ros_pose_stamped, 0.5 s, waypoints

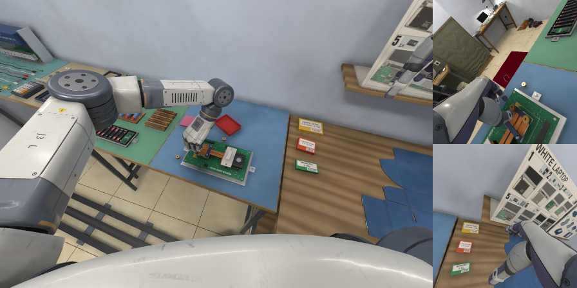R 410 -450 366, 0 0 -100, 62 -79 0, 96, tips 15 -12 123, 21 106 124, 4 106 125, -13 107 122, -28 104 102. L 475 40 85, 0 0 -100, 61 -80 0, 11, tips 15 -29 124, 15 -65 126, 7 -44 74, -10 -41 65, -22 -39 59. Base. Head -5 54. Camera 123 -7 575, 59 -5 -81, -9 -100 0
right_pose: {position: {x: 0.4099, y: -0.4502, z: 0.3662}, orientation: {x: -0.945, y: -0.327, z: -0.001, w: 0.001}}
right_gripper: {position: 0.0960}
right_thumb: {thumb_x: 0.0150, thumb_y: -0.0120, thumb_z: 0.1231}
right_index: {index_x: 0.0211, index_y: 0.1056, index_z: 0.1242}
right_middle: {middle_x: 0.0040, middle_y: 0.1063, middle_z: 0.1253}
right_ring: {ring_x: -0.0125, ring_y: 0.1067, ring_z: 0.1216}
right_little: {little_x: -0.0281, little_y: 0.1044, little_z: 0.1022}
left_pose: {position: {x: 0.4754, y: 0.0401, z: 0.0854}, orientation: {x: 0.947, y: 0.320, z: -0.002, w: 0.001}}
left_gripper: {position: 0.0108}
left_thumb: {thumb_x: 0.0152, thumb_y: -0.0286, thumb_z: 0.1243}
left_index: {index_x: 0.0154, index_y: -0.0652, index_z: 0.1255}
left_middle: {middle_x: 0.0067, middle_y: -0.0436, middle_z: 0.0742}
left_ring: {ring_x: -0.0102, ring_y: -0.0406, ring_z: 0.0655}
left_little: {little_x: -0.0216, little_y: -0.0388, little_z: 0.0592}
base: {forward: 0.0000, left: 0.0000, turn_left: 0.000}
head: {pan: -0.089, tilt: 0.941}

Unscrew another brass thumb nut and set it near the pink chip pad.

right_pose: {position: {x: 0.4103, y: -0.4498, z: 0.3664}, orientation: {x: -0.945, y: -0.327, z: -0.001, w: 0.001}}
left_pose: {position: {x: 0.4752, y: 0.0405, z: 0.0644}, orientation: {x: 0.955, y: 0.296, z: 0.000, w: 0.002}}
left_gripper: {position: 0.0112}
left_thumb: {thumb_x: 0.0151, thumb_y: -0.0287, thumb_z: 0.1249}
left_index: {index_x: 0.0153, index_y: -0.0652, index_z: 0.1256}
left_middle: {middle_x: 0.0066, middle_y: -0.0437, middle_z: 0.0744}
left_ring: {ring_x: -0.0103, ring_y: -0.0406, ring_z: 0.0656}
left_little: {little_x: -0.0214, little_y: -0.0388, little_z: 0.0592}
base: {forward: 0.0001, left: 0.0001, turn_left: 0.001}
